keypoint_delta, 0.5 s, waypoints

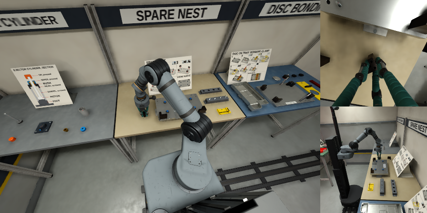R -124 761 523, 0 100 1, 91 0 -41, 24. Base. Head -17 52. Camera 785, 0 78 62, 100 0 0

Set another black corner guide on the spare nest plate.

R516421520526501497475500504 B500500500
